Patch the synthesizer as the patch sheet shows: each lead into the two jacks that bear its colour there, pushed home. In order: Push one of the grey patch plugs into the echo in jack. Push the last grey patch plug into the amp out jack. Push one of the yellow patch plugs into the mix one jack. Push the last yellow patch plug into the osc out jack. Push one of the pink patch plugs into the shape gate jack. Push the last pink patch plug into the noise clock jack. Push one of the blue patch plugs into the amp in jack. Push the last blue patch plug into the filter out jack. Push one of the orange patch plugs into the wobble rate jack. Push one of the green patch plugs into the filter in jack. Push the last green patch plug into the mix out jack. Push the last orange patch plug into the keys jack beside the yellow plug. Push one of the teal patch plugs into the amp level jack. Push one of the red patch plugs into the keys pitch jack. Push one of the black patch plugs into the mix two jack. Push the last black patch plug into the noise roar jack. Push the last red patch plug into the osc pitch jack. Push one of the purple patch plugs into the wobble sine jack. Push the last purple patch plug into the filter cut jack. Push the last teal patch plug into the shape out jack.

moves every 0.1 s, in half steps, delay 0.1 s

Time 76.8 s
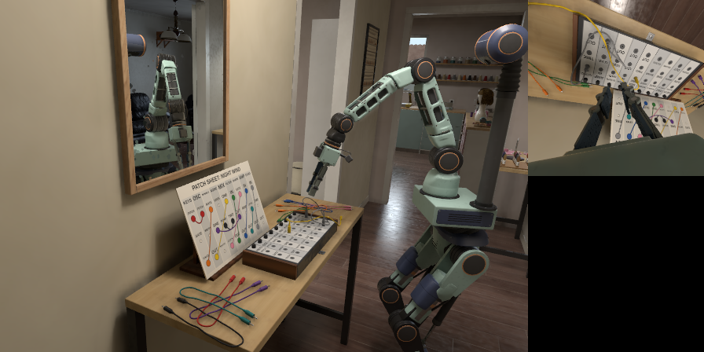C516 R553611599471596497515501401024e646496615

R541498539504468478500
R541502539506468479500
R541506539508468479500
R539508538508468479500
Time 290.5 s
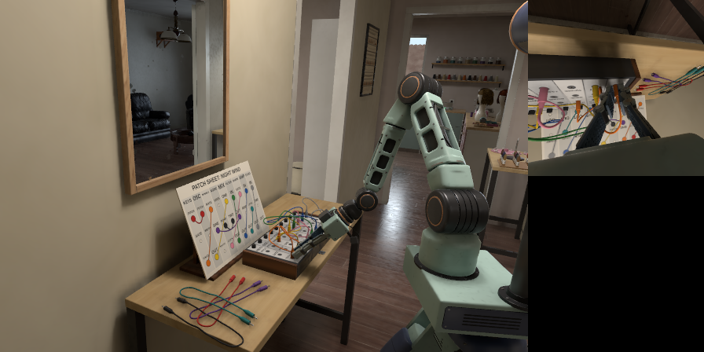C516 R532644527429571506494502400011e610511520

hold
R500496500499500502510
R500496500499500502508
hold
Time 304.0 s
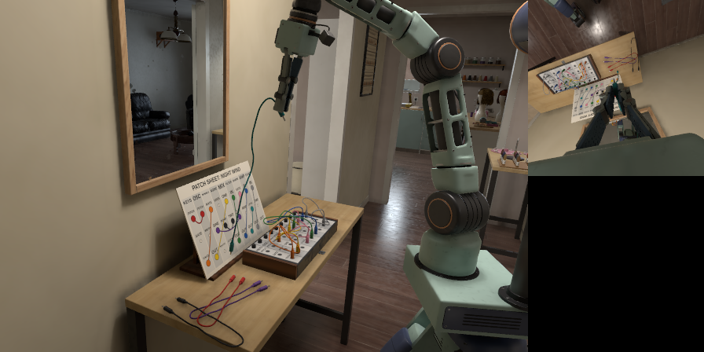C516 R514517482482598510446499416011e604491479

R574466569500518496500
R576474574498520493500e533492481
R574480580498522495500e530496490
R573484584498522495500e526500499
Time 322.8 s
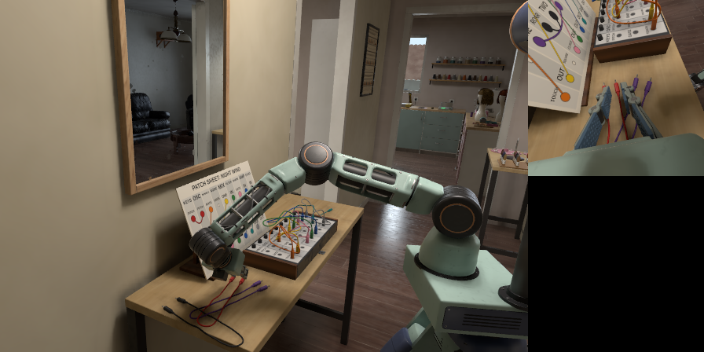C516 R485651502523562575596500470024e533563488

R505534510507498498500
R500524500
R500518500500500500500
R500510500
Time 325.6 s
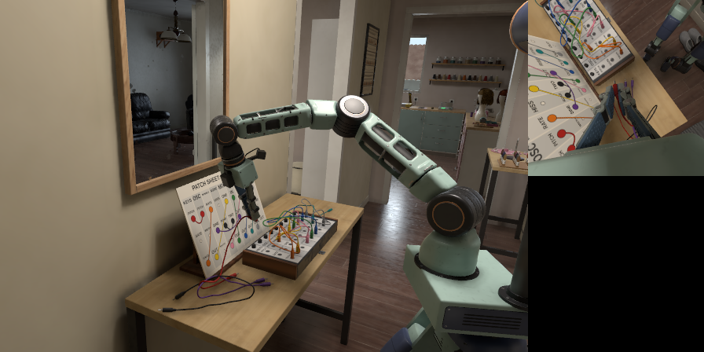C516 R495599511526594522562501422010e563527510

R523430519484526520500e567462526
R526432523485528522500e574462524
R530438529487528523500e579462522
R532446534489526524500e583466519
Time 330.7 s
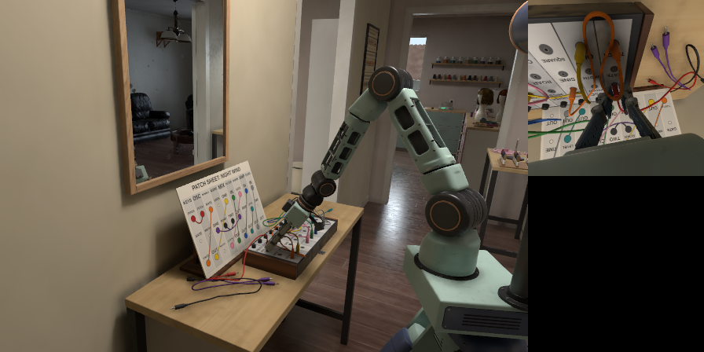C516 R510641537447584514474500403016e585507504

R499496502495500485500
R495494507498500489500
R493488508497502486500
R490490503493500478500e538548564
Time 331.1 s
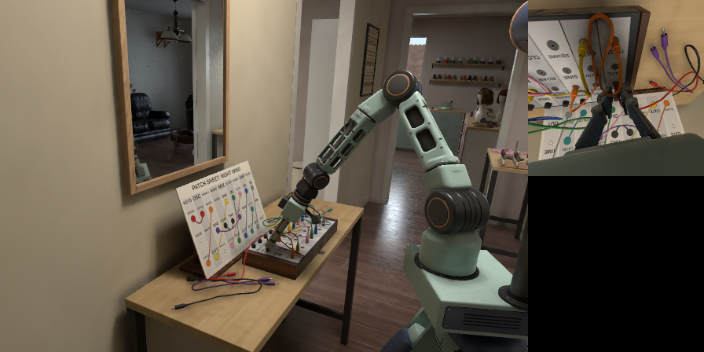C516 R510640538457589513473501404016e599513519

R492490503492500471500e513550554
R494494500491500467500e482544536
R494494500489500466500
R494496500489500466500
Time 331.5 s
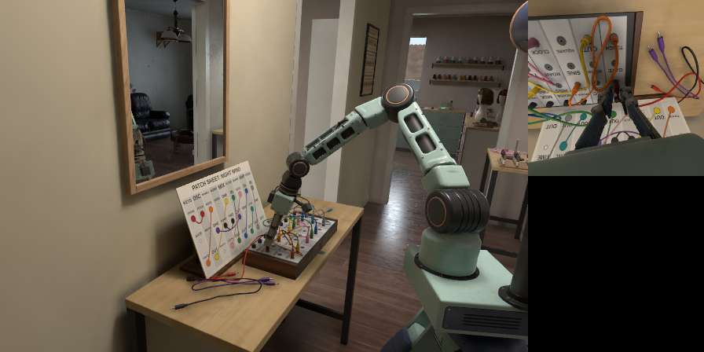C516 R508638538479598506474500404016e597523528

R496496500491500469500
R496496500493500474500
R497498501496500481500
R498498499499500491500
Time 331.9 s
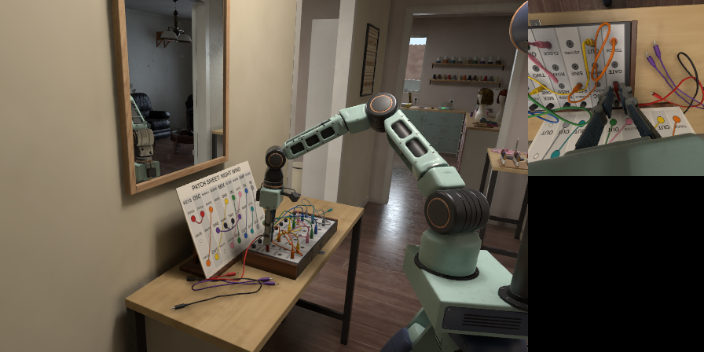C516 R507637538499600500474500403016e587529529

hold
hold
R499500502500500500483
hold
hold
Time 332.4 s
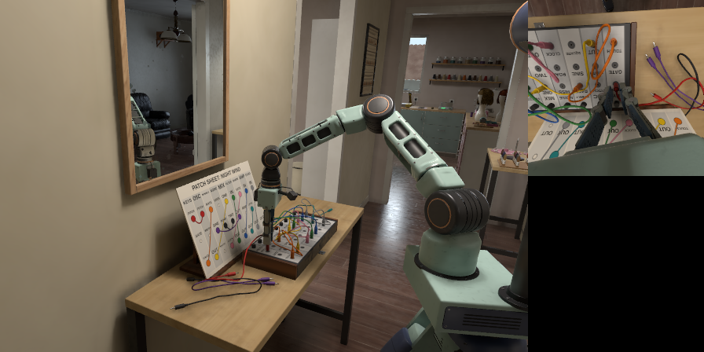C516 R507637538500600500474500403013e586529529

hold
hold
hold
R500500500
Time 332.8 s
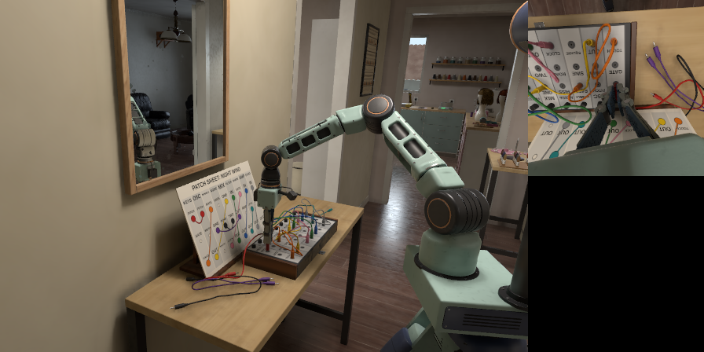C516 R507637538500600500474500403006e586529529

hold
hold
R500508500
R500516500
R500522500
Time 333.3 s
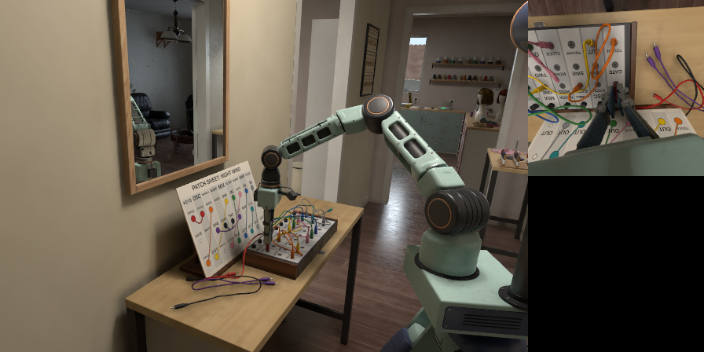C516 R507637538500600501474501403006e586529529

R500528500
R502532501
R502536501
hold
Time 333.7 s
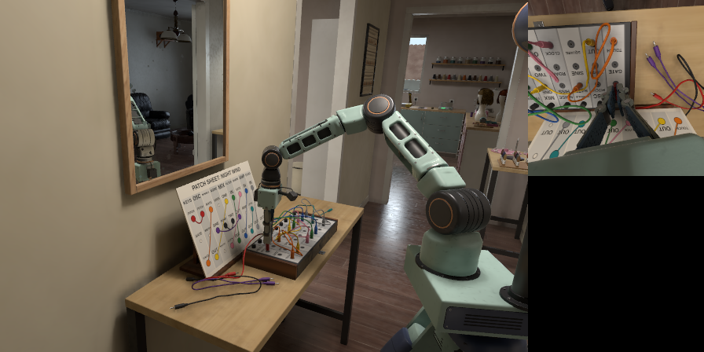C516 R507637538499600501474501403005e586529529

hold
R500520500
R500508500
R504504500
R507502498500500500500
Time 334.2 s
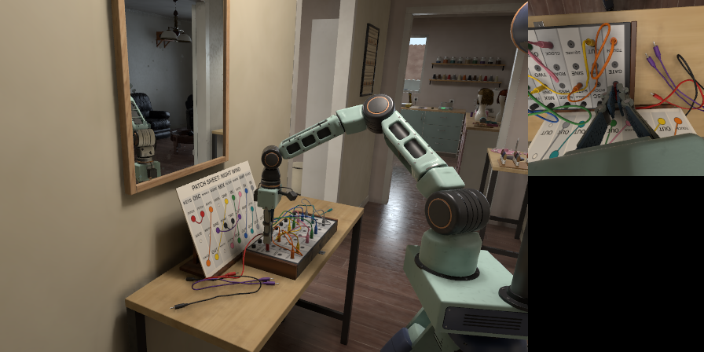C516 R507637538500600501474501403006e586529529

hold
hold
R500510500
R500516500
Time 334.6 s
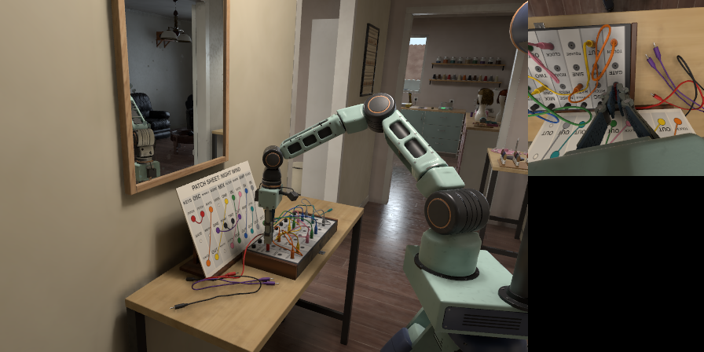C516 R508637538499600501474501403006e587528529

R500522500
R500528500
R500532500
R500532500e496518511
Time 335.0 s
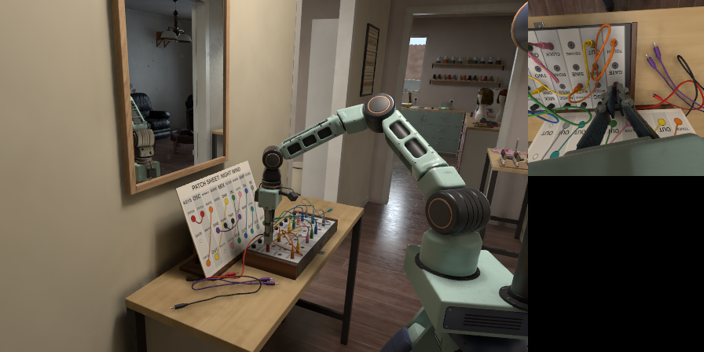C516 R507638538499600501474501403006e586529529

hold
hold
hold
R500514500
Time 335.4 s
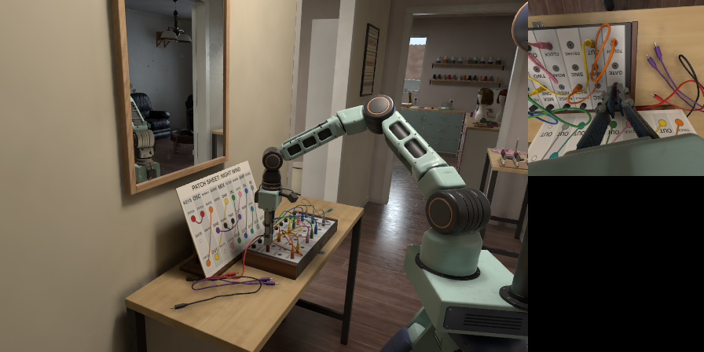C516 R507638538499600501474501403006e586530529

R500502500499500497513
R500498500
R498498499
hold
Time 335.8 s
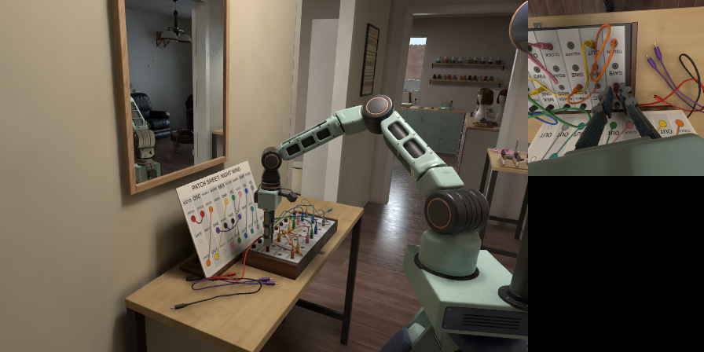C516 R507638538500600501474501403019e586529529

hold
R500500500
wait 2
R500484500500500500505
R500464500
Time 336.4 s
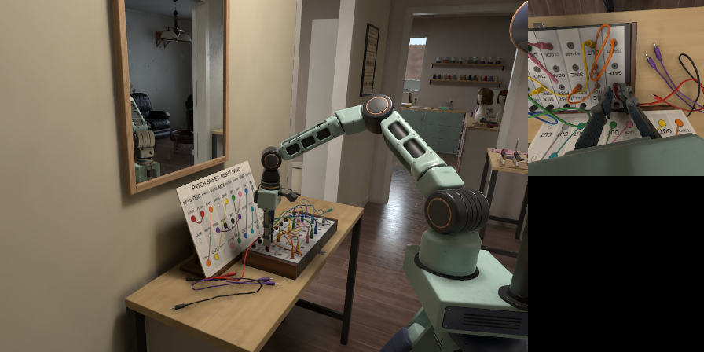C516 R507638538500600501474501403019e586529529

R500440500
R501426498500504500500e516474485
R500428496499512497500
R501444492495522496500
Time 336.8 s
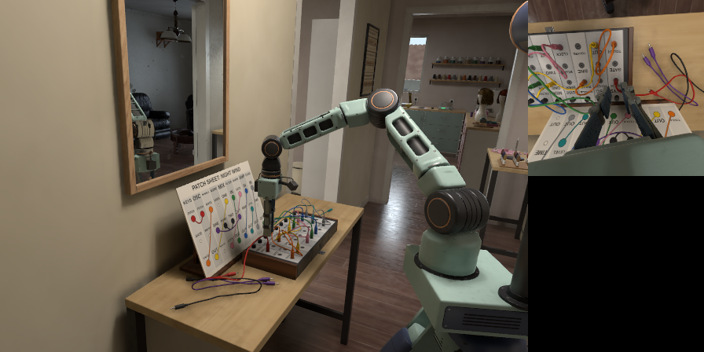C516 R507624538500600501472501404024e589523525

R499466487494528493500
R501478487495534492500
R501484487493536491500
R499482487492536493500
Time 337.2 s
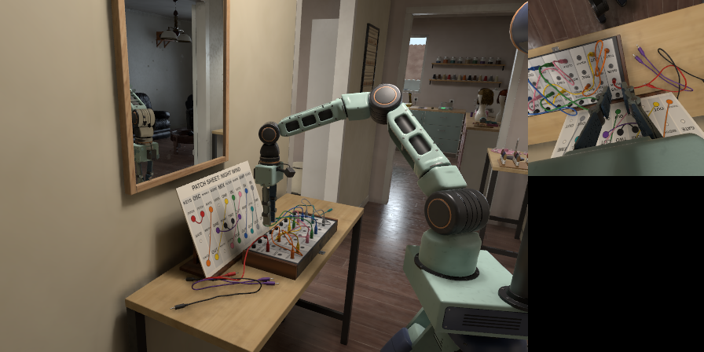C516 R507617535505600496451499413024e586521522

R499482487494536493500
R501482487495536492500e491500496
R499482485495536492500e492502499
R498482484492536493500
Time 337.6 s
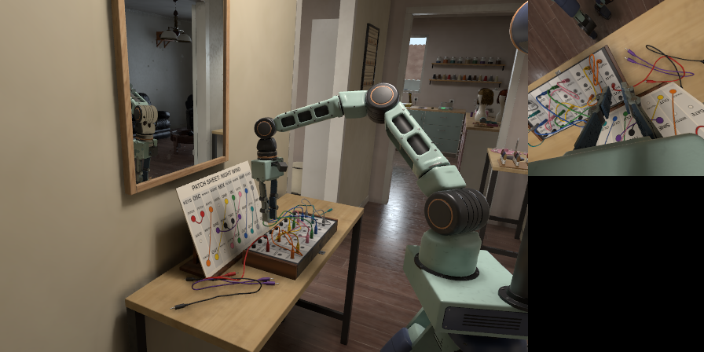C516 R507612532509599490429499429024e584521521

R496480477491536495500
R495476474491536495500
R494474470491536495500
R491472467491536496500
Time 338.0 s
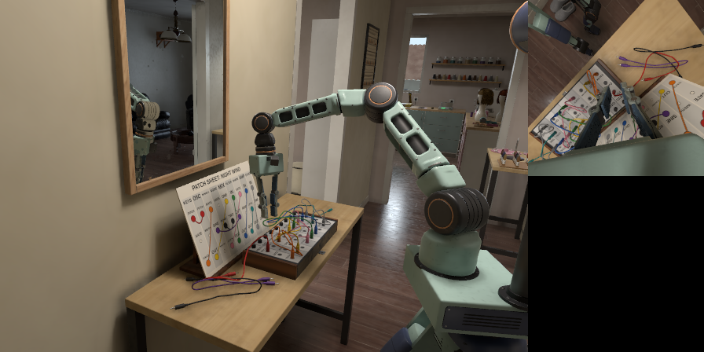C516 R507608527510598481413499452024e583520519

R488474465491536496500
R485476462491536496500
R482480459490536498500
R479482455490536498500e503492493
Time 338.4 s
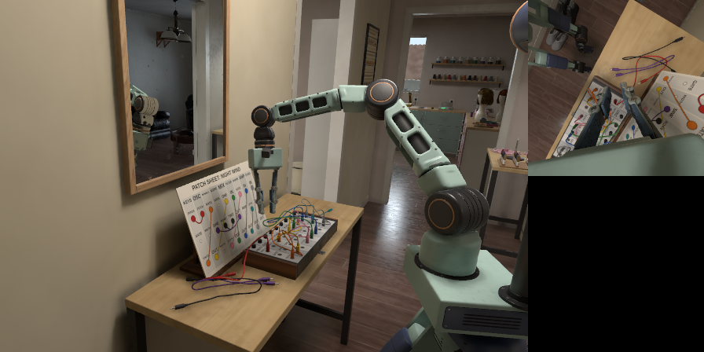C516 R504602519506596472403499477024e583517517

R474484456490534498500e502494494
R468488454489536500500e501492492
R467494451489536500500
R465502452490536503500
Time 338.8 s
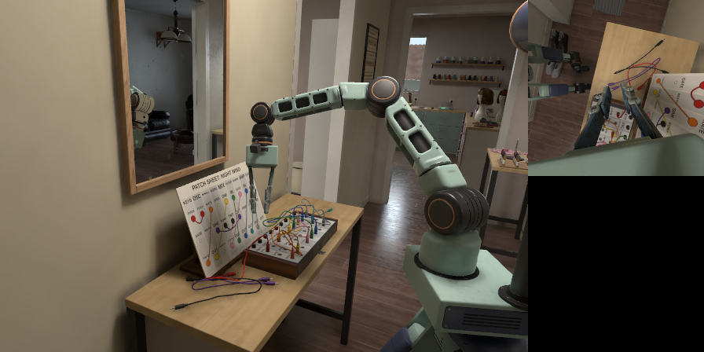C516 R498599509498594465400500504024e583515515

R458508452490536503500
R458512452490534503500
R456520453490536505500
R455528455490536505500
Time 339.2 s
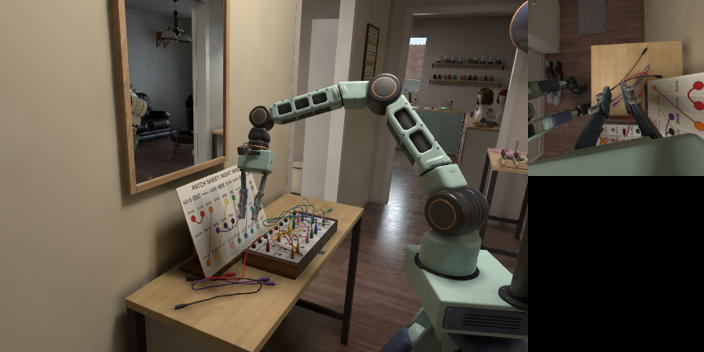C516 R489601498487591460405500531024e582514512

R454536459492536505500
R453542461492536505500e487506499
R452550464491536507500e487510501
R454554469493536508500e482510497
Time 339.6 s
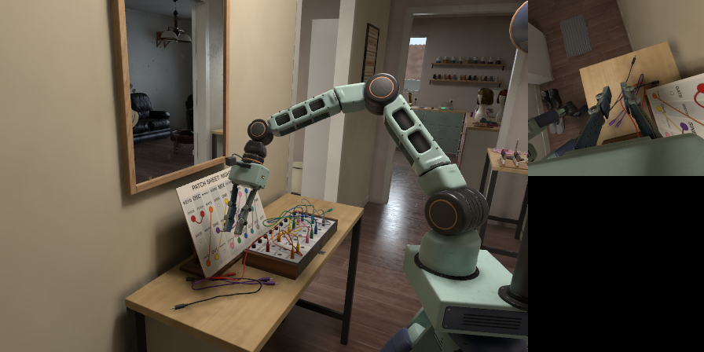C516 R479609489473587459417500555024e578515511

R453560471493536508500e476512495
R454566474495536509500e472516496
R457570479495536509500e467520496
R458572482495536509500e462524494
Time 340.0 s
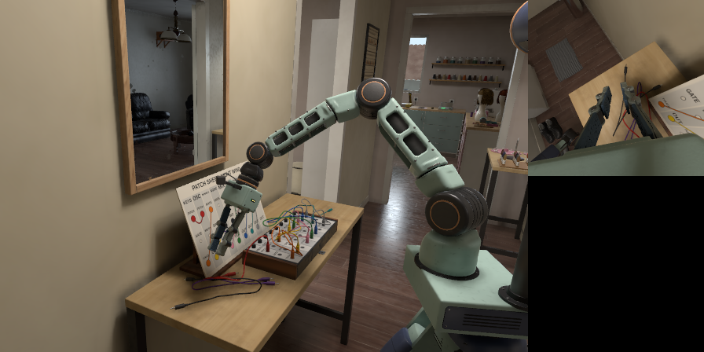C516 R469623483459584464434500576024e572519510

R463576486495534507500
R468572488497528507500
R479554494500518506500
R490536498499510504500
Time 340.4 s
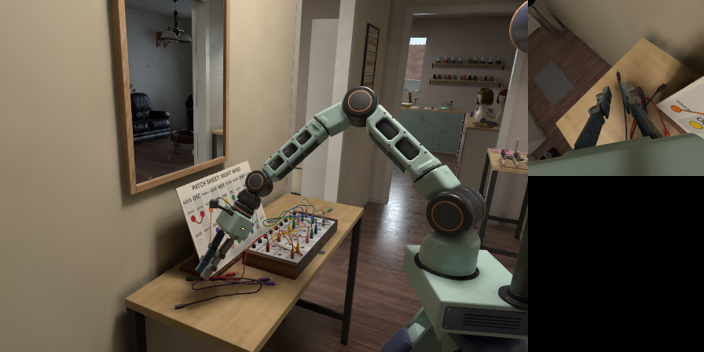C516 R461638480447580472453500588024e564525509

R496518499
hold
R500498500502500501500
hold
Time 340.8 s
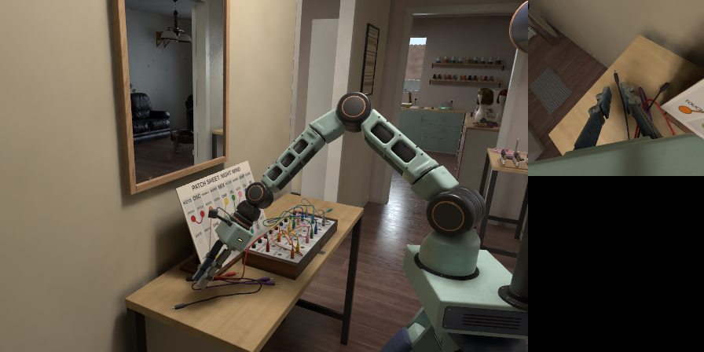C516 R461642480445579473456500590024e563526509

R500500500
R498502499
R491510496498500506500
R482518491493500512500
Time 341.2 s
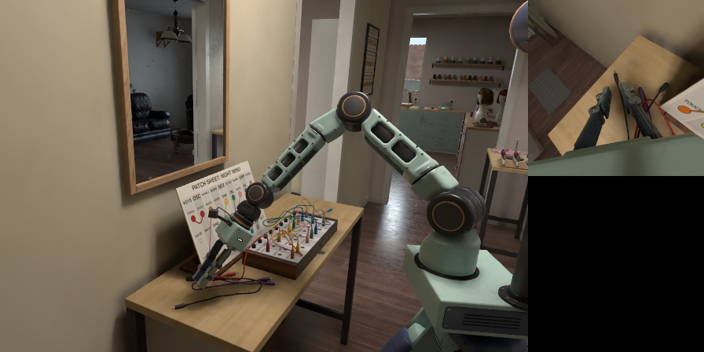C516 R460642480445579474456499590024e562528510

R471532487490500522500
R463538486487500527500
R463540486485500528500
R466538487486502525500
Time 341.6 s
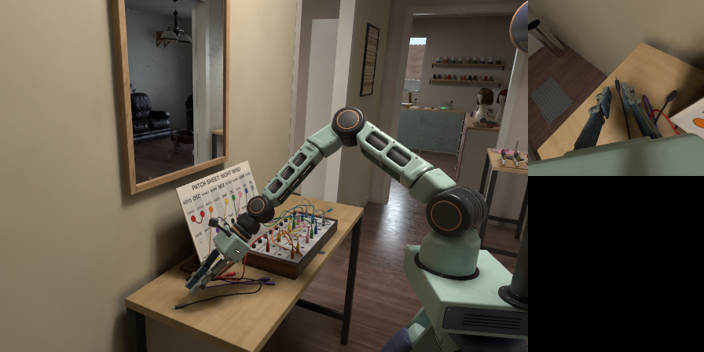C516 R453649476433567468456500590024e563549526

R479534492492502516500
R491532495496500509500
R498528499
R500520500
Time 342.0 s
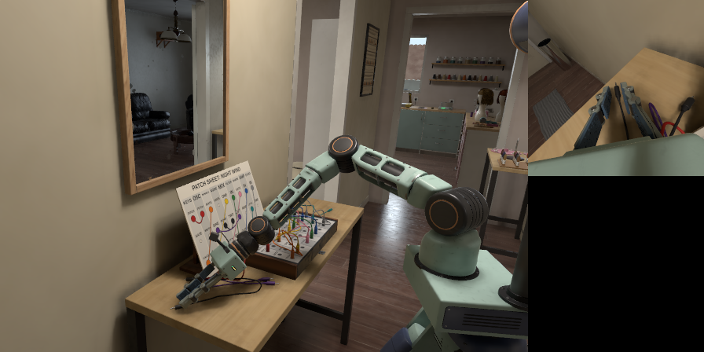C516 R450656475427558465457500590024e565564532

R500510500
hold
hold
R500506500501500498476
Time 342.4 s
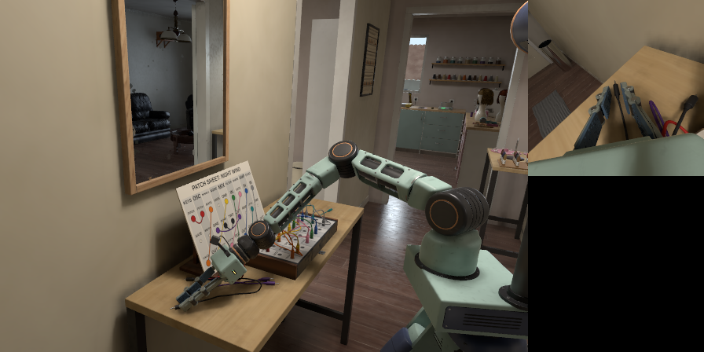C516 R450657475426557464457500590024e565566532

R500504500
R500502500
R499502502
hold
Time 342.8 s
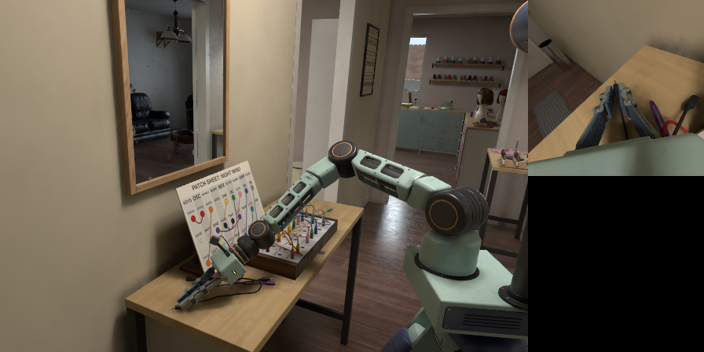C516 R450657475426558464457500590011e565565532

hold
R503486499
R505468498
R514442497
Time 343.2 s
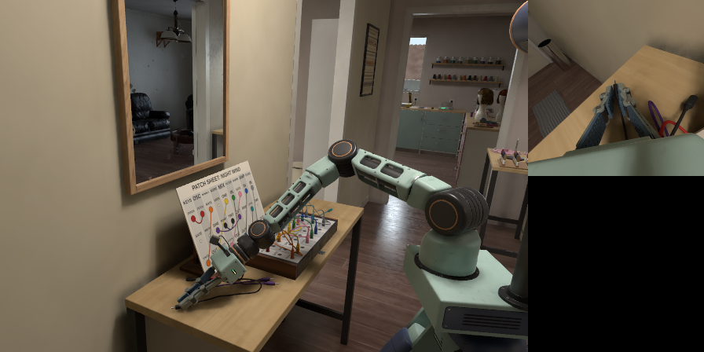C516 R450655475426558465457500590010e565562532

R526424493
R537414488
R539408483
R534406479
